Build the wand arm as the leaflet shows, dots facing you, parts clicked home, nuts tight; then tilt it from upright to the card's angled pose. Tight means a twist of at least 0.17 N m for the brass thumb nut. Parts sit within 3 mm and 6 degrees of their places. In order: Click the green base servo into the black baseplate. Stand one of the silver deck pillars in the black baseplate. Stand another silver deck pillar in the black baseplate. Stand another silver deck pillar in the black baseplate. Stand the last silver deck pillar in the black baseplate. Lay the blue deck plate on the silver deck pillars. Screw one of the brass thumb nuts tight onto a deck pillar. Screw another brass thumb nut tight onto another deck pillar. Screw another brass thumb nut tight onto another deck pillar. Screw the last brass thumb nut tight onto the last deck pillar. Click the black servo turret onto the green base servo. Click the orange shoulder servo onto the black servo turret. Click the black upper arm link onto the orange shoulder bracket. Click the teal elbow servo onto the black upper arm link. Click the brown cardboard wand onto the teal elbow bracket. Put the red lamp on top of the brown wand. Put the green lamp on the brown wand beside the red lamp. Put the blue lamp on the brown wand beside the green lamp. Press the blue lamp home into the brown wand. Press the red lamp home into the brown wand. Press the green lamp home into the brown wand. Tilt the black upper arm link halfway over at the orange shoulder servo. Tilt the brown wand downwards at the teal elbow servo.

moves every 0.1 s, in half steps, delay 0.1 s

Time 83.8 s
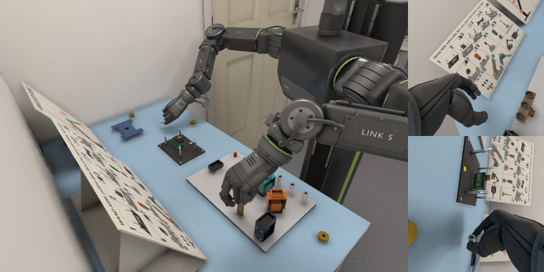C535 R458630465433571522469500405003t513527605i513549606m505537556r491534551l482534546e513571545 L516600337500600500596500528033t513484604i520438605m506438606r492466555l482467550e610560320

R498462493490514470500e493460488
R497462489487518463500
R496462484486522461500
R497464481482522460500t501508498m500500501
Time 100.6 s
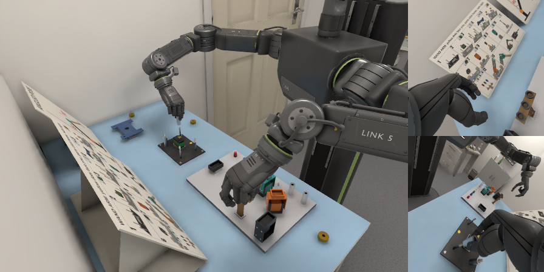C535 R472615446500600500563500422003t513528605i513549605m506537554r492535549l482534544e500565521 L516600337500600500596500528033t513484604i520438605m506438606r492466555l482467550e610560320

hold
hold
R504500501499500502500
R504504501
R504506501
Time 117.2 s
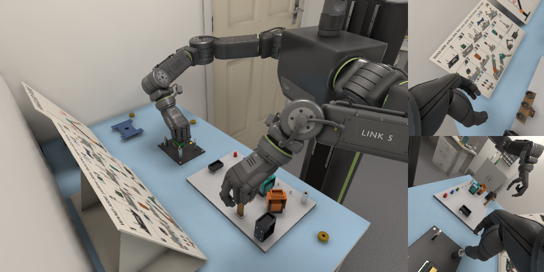C535 R480617414501600497563497422017t513519605i513559605m505537563r492534555l482533550e496569497 L516600337500600500596500528033t513484604i520438605m506438606r492466555l482467550e610560320

R614460434
R618470433500500500500e504468457
R621478432
R620484434
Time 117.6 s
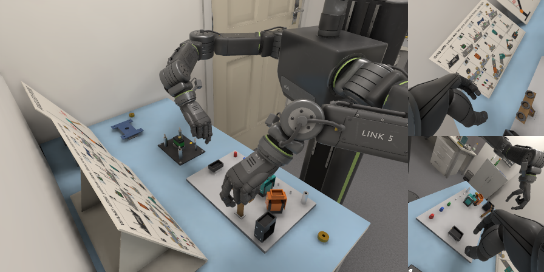C535 R497609403501600498563498422017t513519605i513559605m505537563r492534555l482533550e497564493 L516600337500600500596500528033t513484604i520438605m506438606r492466555l482467550e610560320

R620490434500500500500
R621494432e516474430
R621496432500500500500
R621500432
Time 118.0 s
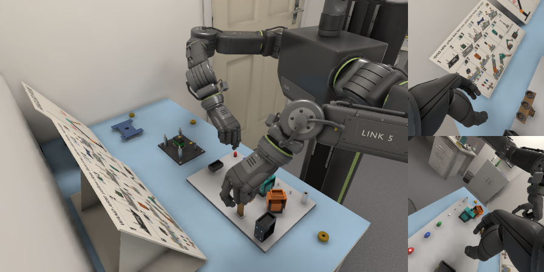C535 R516607392501600499563499422017t513519605i513559605m505537563r492534555l482533550e498559483 L516600337500600500596500528033t513484604i520438605m506438606r492466555l482467550e610560320

R619504432500500500500
R619508432
R619514432e536520408
R619518432e539548407
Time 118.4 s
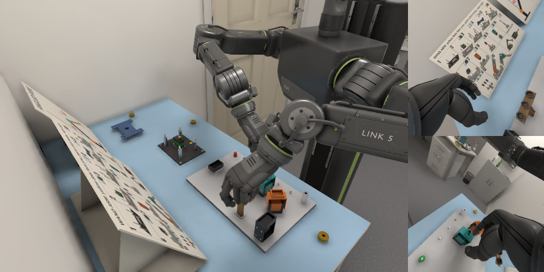C535 R536608381500600499563499422017t513519605i513559605m505537563r492534555l482533550e503555469 L516600337500600500596500528033t513484604i520438605m506438606r492466555l482467550e610560320

R619524432e545560405
R614530434500500500500e550568412
R594536447e548560424
R569538461e540554447
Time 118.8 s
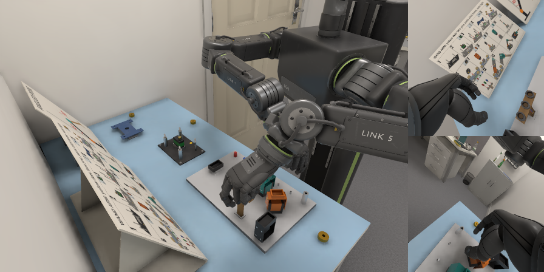C535 R555611369500600500563500422017t513519605i513559605m505537563r492534555l482533550e510562454 L516600337501600500596500528033t513484604i520438605m506438606r492466555l482467550e610560320

R539534480e522546473
R517528490e511542489
hold
R502508501
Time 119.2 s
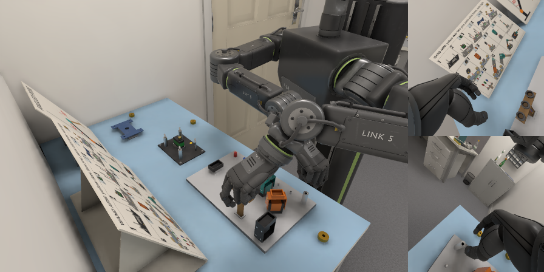C535 R563617364500600500563500422017t513519605i513559605m505537563r492534555l482533550e514570448 L516600337500600500596500528033t513484604i520438605m506438606r492466555l482467550e610560320

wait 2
R501500502
hold
R501504502
R501514502
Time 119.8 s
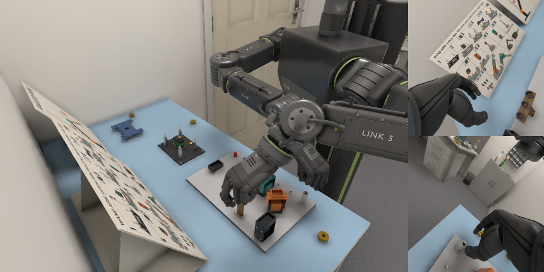C535 R563618364500600500563500422017t513519605i513559605m505537563r492534555l482533550e515572448 L516600337500600500596500528033t513484604i520438605m506438606r492466555l482467550e610560320

R501530502499502502500
R501546502e503542503
R501552502e508558500
R501550502e507560506
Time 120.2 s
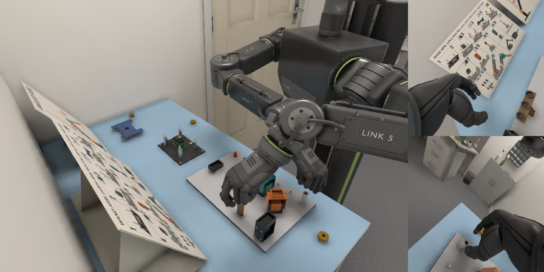C535 R563622364500600500562500422017t513519605i513559605m505537563r492534555l482533550e515574448 L516600337500600500596500528033t513484604i520438605m506438606r492466555l482467550e610560320

R501536502e508544502
R501522504
hold
hold
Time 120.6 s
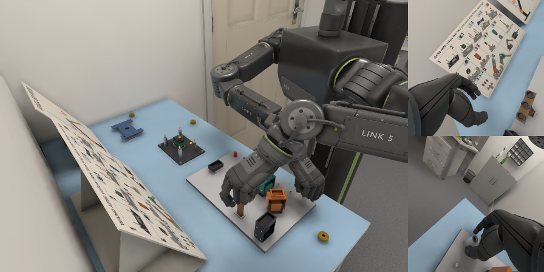C535 R563629364500600500562500422017t513519605i513559605m505537563r492534555l482533550e516583448 L516600337500600500596500528033t513484604i520438605m506438606r492466555l482467550e610560320

hold
hold
Rt500506500i500496500
hold
hold
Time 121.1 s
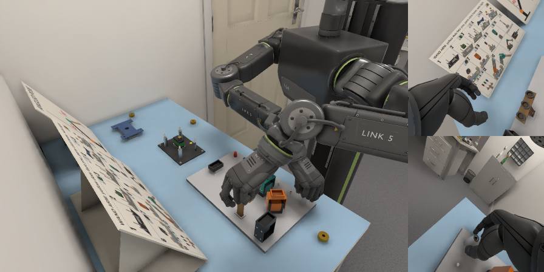C535 R563630364500600500562500422013t513521605i513558605m505537563r492534555l482533550e516583448 L516600337500600500596500528033t513484604i520438605m506438606r492466555l482467550e610560320

Rt500505500i500496500
Rt500505500i500496500
Rt500505500i500496500
Rt500505500i500496500
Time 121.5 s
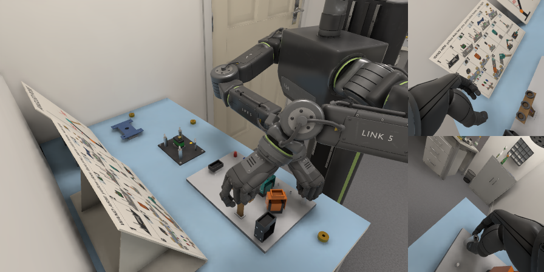C535 R563630364500600500562500422005t513528605i513553605m505537563r492534555l482533550e516583448 L516600337500600500596500528033t513484604i520438605m506438606r492466555l482467550e610560320

Rt500502500
Rt500504498i500496499m500500499
Rm500500497r500500498l500500498
R502496501t500507498i501495498
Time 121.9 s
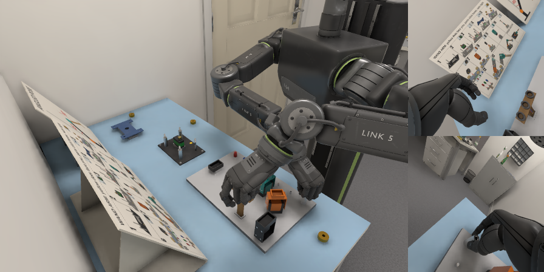C535 R563630364500600500562500422003t513529605i513552605m505537562r492534555l482533550e516583448 L516600337500600500596500528033t513484604i520438605m506438606r492466555l482467550e610560320

R502490501i501495499m500500497r500500497
R501480502m500500497l500501498
R501468502
R499458502
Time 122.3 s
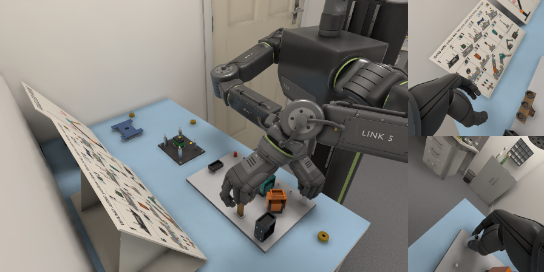C535 R563628364500600500562500422002t512530604i513552606m506537558r492534552l482533547e516582448 L516600337500600500596500528033t513484604i520438605m506438606r492466555l482467550e610560320

R499448502
R493440509
R480430521
R458432540t501505499r500501499e464452538
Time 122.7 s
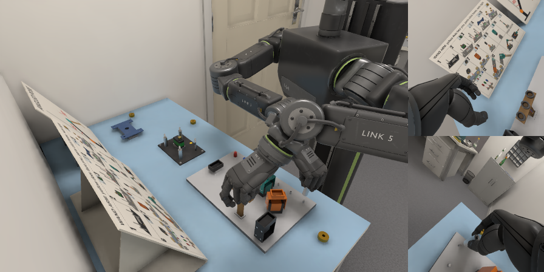C535 R563620364500600500562500422002t512530604i513552606m506537558r492534552l482534546e515579448 L516600337500600500596500528033t513484604i520438605m506438606r492466555l482467550e610560320

R431438560e449444565
R412450575i501493498m500500499e444458580
R402460585t502507498i501492498r500500499l501500499e442462596
R396470589t502508498m500500498r500500498e450468604
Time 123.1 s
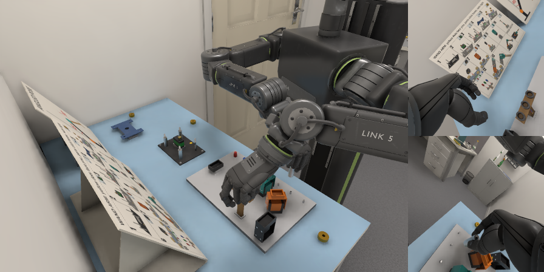C535 R552610373499600499562500422002t513530605i513551606m506537557r492535551l482534546e508571457 L516600337500600500596500528033t513484604i520438605m506438606r492466555l482467550e610560320

R396478591t501509497i501492497l500500498e456478606
R396484591m500500498r500501498l500501499e462494606
R395490593502498499500e469504603
R395492593
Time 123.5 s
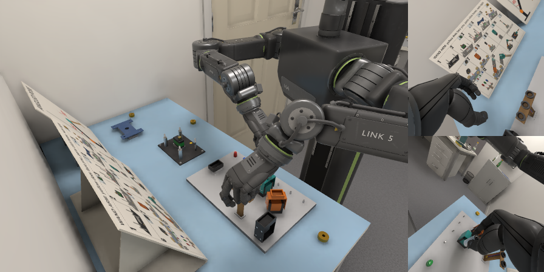C535 R535607388499600499562499422001t513531605i513551605m506537555r492535549l482534544e500567474 L516600337500600500596500528033t513484604i520438605m506438606r492466555l482467550e610560320

R393496593
R393498593
R393502593
R393504593
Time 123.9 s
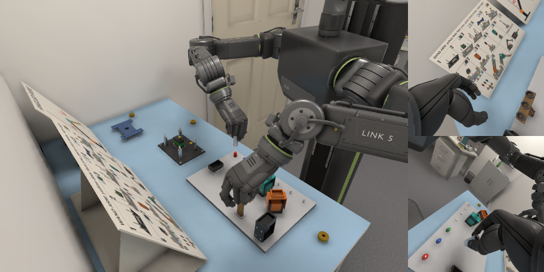C535 R518606402500600499563499422001t513531605i513551605m506537555r492536549l482535544e497569491 L516600337500600500596500528033t513484604i520438605m506438606r492466555l482467550e610560320

R393508593e503510580
R396512591e506496576
R396518591e506488566
R406522584e506478554
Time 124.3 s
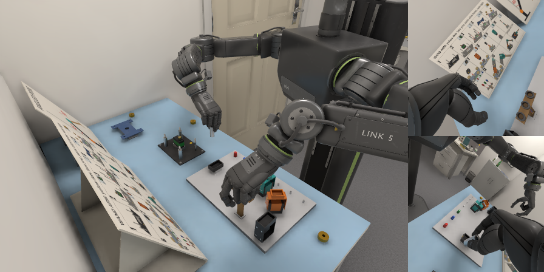C535 R500607416500600499563499422001t513531605i513551605m506537555r492536549l482535544e497571504 L516600337500600500596500528033t513484604i520438605m506438606r492466555l482467550e610560320

R423528568e506486539
R450528546e505496526
R472528525e502506509
R490526512
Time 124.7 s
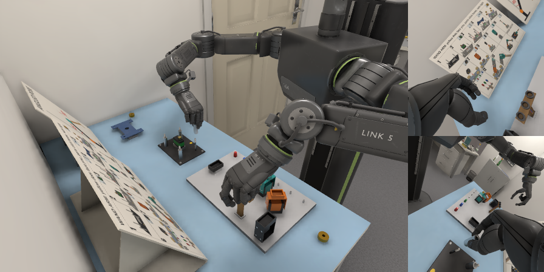C535 R488612427500600500563499422001t513531605i513551605m506537555r492536549l482535544e498569512 L516600337500600500596500528033t513484604i520438605m506438606r492466555l482467550e610560320

R499522504
R501516502499500502500
hold
hold
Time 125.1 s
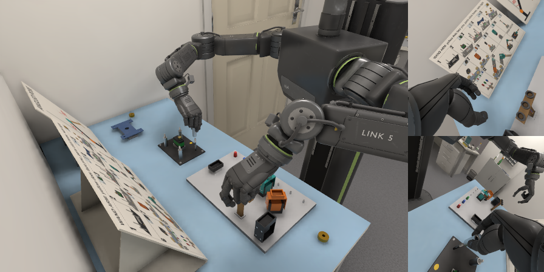C535 R488615427500600500563500422001t513531605i513551605m506537555r492536549l482535544e498571512 L516600337500600500596500528033t513484604i520438605m506438606r492466555l482467550e610560320

hold
hold
R503500505495500503500
R505502505493500504500
R505508505493500504500
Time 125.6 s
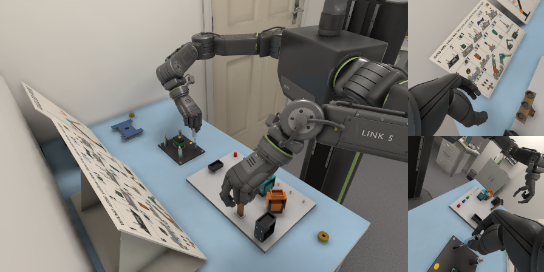C535 R488616427499600499563500422001t513531605i513551605m506537555r492536549l482535544e498571513 L516600337500600500596500528033t513484604i520438605m506438606r492466555l482467550e610560320

R505512505
R501518504
R501522502
R501534502
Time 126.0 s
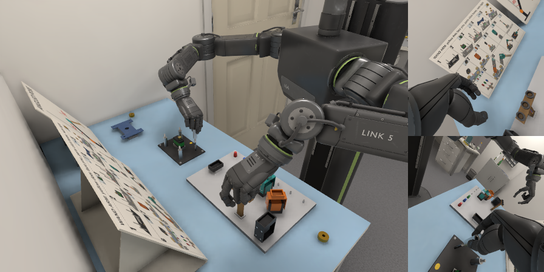C535 R488618428498600496563499422001t513531605i513551605m506537555r492536549l482535544e499572515 L516600337500600500596500528033t513484604i520438605m506438606r492466555l482467550e610560320

R502546501
R501556502
R501560502e500526492
R501550502
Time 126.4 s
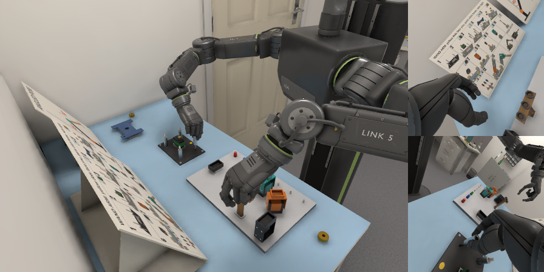C535 R488625428498600496563498422001t513531605i513551605m506537555r492536549l482535544e499576515 L516600337500600500596500528033t513484604i520438605m506438606r492466555l482467550e610560320

R501536502
hold
R502508501
hold
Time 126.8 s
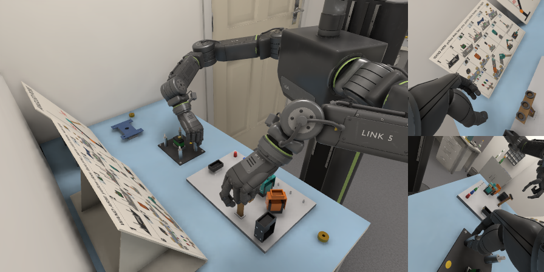C535 R488631428498600496563499422001t513531605i513551605m506537555r492536549l482535544e499579514 L516600337500600500596500528033t513484604i520438605m506438606r492466555l482467550e610560320

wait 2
Rt501506498i501494498l500500499
Rt500502500i500498500l500500499
Rt500499500i500501500l500500501
Rt500499500i500501500l500500501
Rt500498500i500502500
Rt500498500i500503500
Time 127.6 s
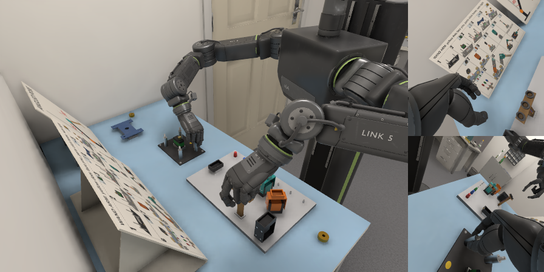C535 R488631428498600496563499422004t513529605i513552605m506537555r492536548l482535545e499579514 L516600337500600500596500528033t513484604i520438605m506438606r492466555l482467550e610560320

Rt500493500i500506500m500500501r500500501
Rt500488500i500511500m500499504r500500503l500500501
Rt500484500i500515500m500500505l501498503
Rt500482500i500518500m500500505r499500503
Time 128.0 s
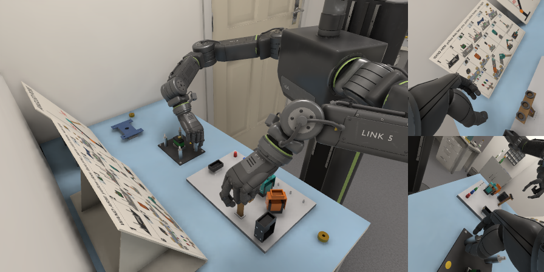C535 R488631428498600496563499422016t513520605i513561605m506536557r492535550l482535545e499579514 L516600337500600500596500528033t513484604i520438605m506438606r492466555l482467550e610560320

Rt500483500i500515500m500500502r500498503l500500502
Ri500508500m499500503r500498503l500500502
Rm499500504r500499503
hold
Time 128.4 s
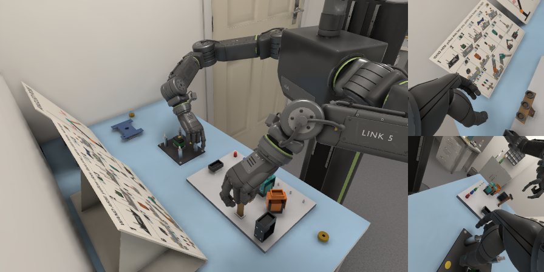C535 R488631428498600496563498422043t513502605i513577606m505536559r492534554l482533548e499579514 L516600337500600500596500528033t513484604i520438605m506438606r492466555l482467550e610560320

Rm500501505l500500501
Rm500501505
R501502502
R503498503m500501505
R503490503
R503474503m500502504
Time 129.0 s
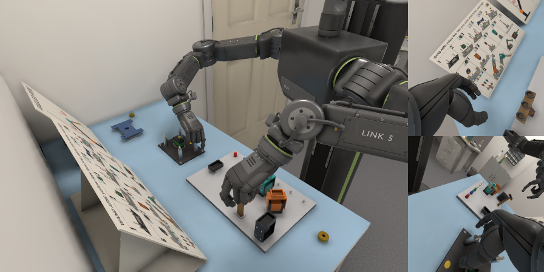C535 R488631428498600496563498422044t513500605i513577606m505536563r492534555l482533550e499578514 L516600337500600500596500528033t513484604i520438605m506438606r492466555l482467550e610560320

R503458505
R496450507500510500500m500500499
R487450509500522500500m500499497
R468454518500534500500
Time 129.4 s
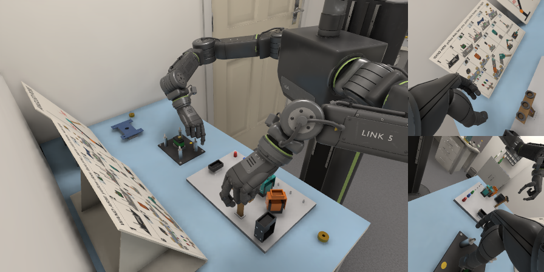C535 R488625428498600496561499421045t513500605i513577606m505537565r492534555l482533550e499576515 L516600337500600500596500528033t513484604i520438605m506438606r492466555l482467550e610560320

R449458527500542500500e507470533
R432464535500546500500m500500499
R423472539501548498500
R418478541501550498500
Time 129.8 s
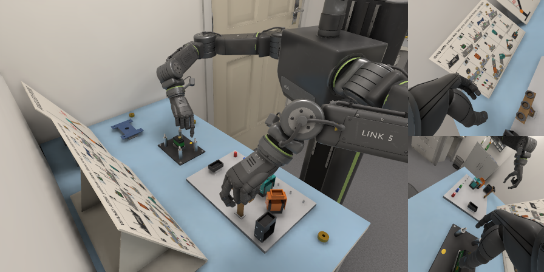C535 R479618432497600497541499409044t513500605i513577606m505537563r492534555l482533550e500572520 L516600337500600500596500528033t513484604i520438605m506438606r492466555l482467550e610560320

R417484543501550498500
R417488543500550500500
R418492541500548500500
R417494543502548501500e502486509
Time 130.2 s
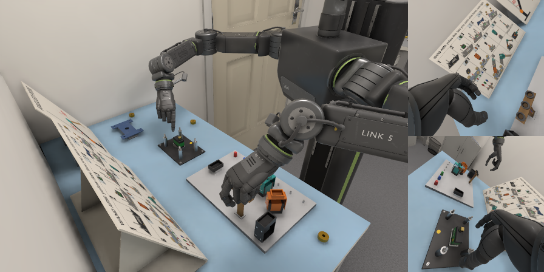C535 R466616439498600498514498401044t513500605i513577606m505537563r492534555l482533550e501570524 L516600337500600500596500528033t513484604i520438605m506438606r492466555l482467550e610560320

R415496543502548501500
R417498543500548500500
R418498541500548500500
R418502541500550500500
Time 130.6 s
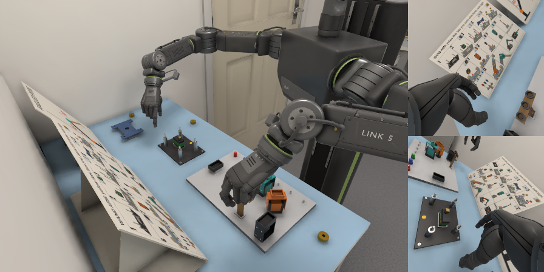C535 R452615446498600499487499401044t513500605i513577606m505537563r492534555l482533550e502568525 L516600337500600500596500528033t513484604i520438605m506438606r492466555l482467550e610560320

R416504541500550500500
R416506541500550500500
R418506541500548500500
R418508541500548500500
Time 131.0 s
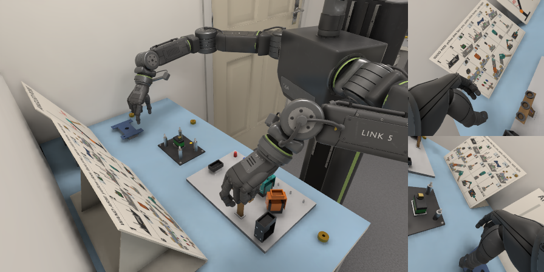C535 R438616452499600500461499408044t513500605i513577606m505537563r492534555l482533550e501568524 L516600337500600500596500528033t513484604i520438605m506438606r492466555l482467550e610560320

R418512541500548500500e490498470
R418518539502550501500e488498461
R423520539502548501500
R437524532502544501500
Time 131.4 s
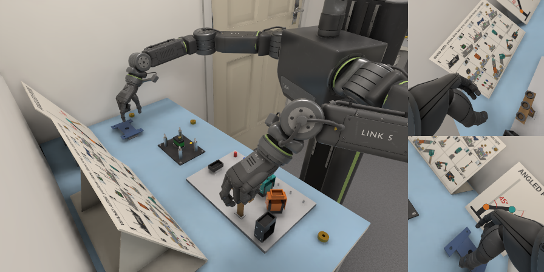C535 R424618459500600500437500422044t513500605i513577606m505537563r492534555l482533550e500568520 L516600337500600500596500528033t513484604i520438605m506438606r492466555l482467550e610560320

R454526524499538502500
R473526515499526502500
R488524507
hold
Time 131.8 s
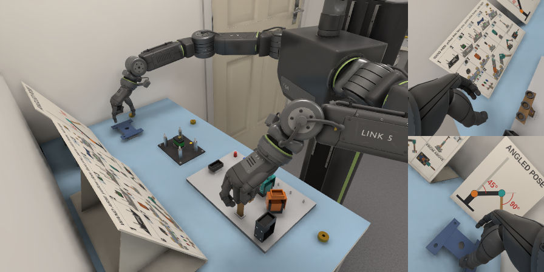C535 R417622463500600500423500436044t513500605i513577606m505537563r492534555l482533550e498569515 L516600337500600500596500528033t513484604i520438605m506438606r492466555l482467550e610560320

R502508501
hold
hold
hold
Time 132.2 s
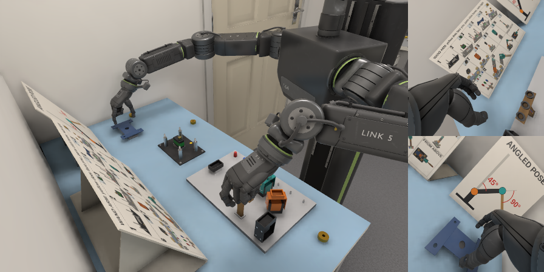C535 R416624462500600500422500437044t513500605i513577606m505537563r492534555l482533550e498570514 L516600337500600500596500528033t513484604i520438605m506438606r492466555l482467550e610560320

hold
hold
hold
R504498501
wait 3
R502506501500502500500
R502518501
R502538501
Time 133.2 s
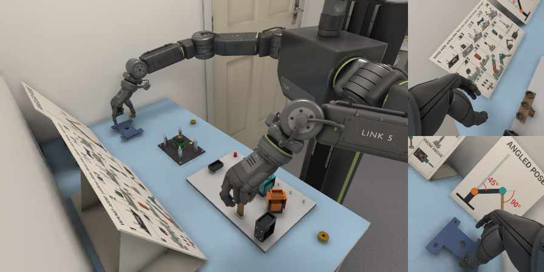C535 R417624462500600500422500437044t513500605i513577606m505537563r492534555l482533550e498570515 L516600337500600500596500528033t513484604i520438605m506438606r492466555l482467550e610560320

R504552501
R504554501
R502544501
R502528501
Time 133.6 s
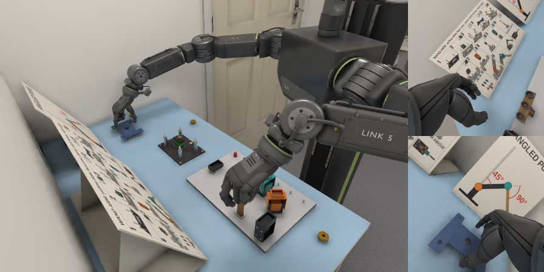C535 R417631462500600500422500438044t513500605i513577606m505537563r492534555l482533550e498574513 L516600337500600500596500528033t513484604i520438605m506438606r492466555l482467550e610560320

hold
hold
hold
hold
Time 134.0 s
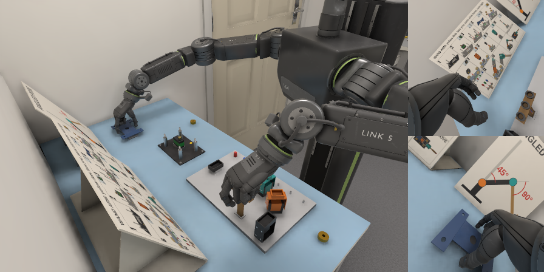C535 R417635462500600500422500438044t513500605i513577606m505537563r492534555l482533550e498576513 L516600337500600500596500528033t513484604i520438605m506438606r492466555l482467550e610560320

Rt500503500i500495500
Rt500509500i500489500
Rt500510500i500489500
Rt500509500i500496500
Rt500503500i500499500
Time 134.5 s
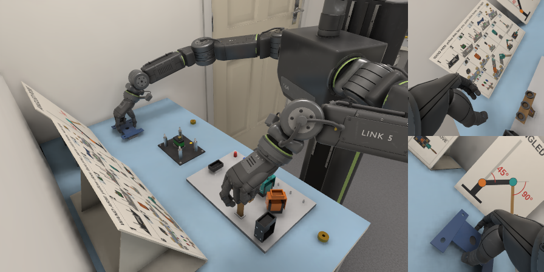C535 R417635462500600500422500438032t513508605i513568606m505537563r492534555l482533550e498576513 L516600337500600500596500528033t513484604i520438605m506438606r492466555l482467550e610560320

Rt500499500i500495500m500500499r500500499
R502496501m500500497r500500498l501500498
R502490501t500501499i500494499
R502480501t500504499m500500497r500500498
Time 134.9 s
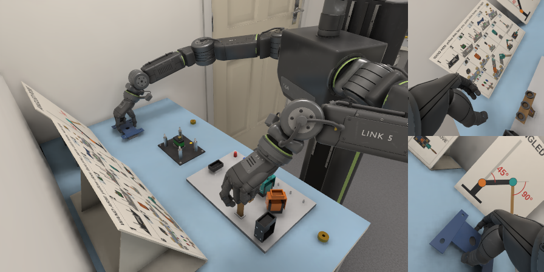C535 R417635462500600500422500438033t513506605i513566606m505537561r492534554l482533549e498576513 L516600337500600500596500528033t513484604i520438605m506438606r492466555l482467550e610560320

R504468501t500506500m500500497r500500498l500500498
R514456496t500506500i500496500e501468513
R531444486r500501498
R558440472i500495500
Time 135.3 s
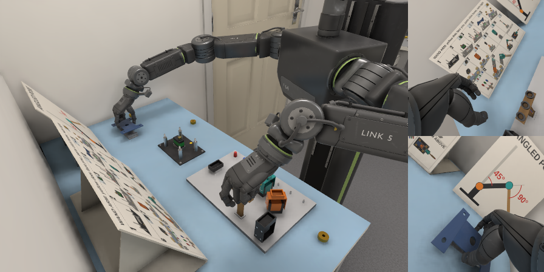C535 R417630462500600500422500438032t513507605i513566605m505537558r492534552l482533547e498574514 L516600337500600500596500528033t513484604i520438605m506438606r492466555l482467550e610560320

R584442459
R604452446
R614460441501500498500
R619470438
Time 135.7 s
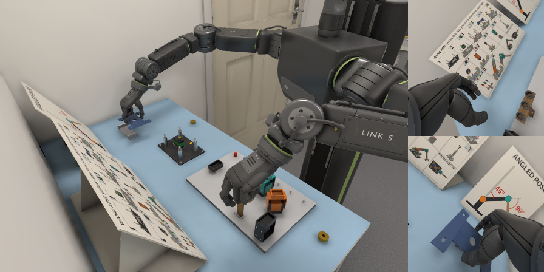C535 R430621455499600500422499438032t513507605i512566605m505537557r492535551l482533546e500565521 L516600337500600500596500528033t513484604i520438605m506438606r492466555l482467550e610560320

R622476436e509462513
R622480435
R624484437
R624488437
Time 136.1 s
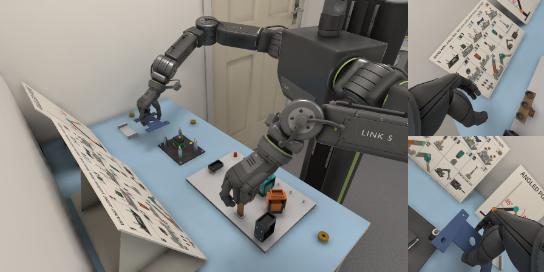C535 R449617445499600500422500438032t513507605i512566605m505537557r492535551l482533546e502559525 L516600337501600500596500528033t513484604i520438605m506438606r492466555l482467550e610560320

R624494437
R612502442
R593510451
R563518468
